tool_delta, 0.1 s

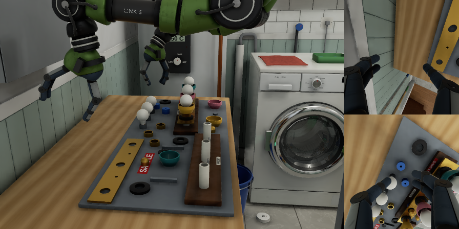R -73 338 1398, 1 100 -1, 90 0 44, 44, tips 0 -31 145, 12 30 147, -12 30 147. L -257 245 790, -47 88 6, 87 48 -11, 93, tips 0 56 146, 12 -54 147, -12 -54 147. Base. Camera 470, 0 33 94, 100 1 0

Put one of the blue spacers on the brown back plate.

R501498549501501503501t500500499i500500500m500500500 L500500500500500500481t500489500i500511500m500511500 B500500500
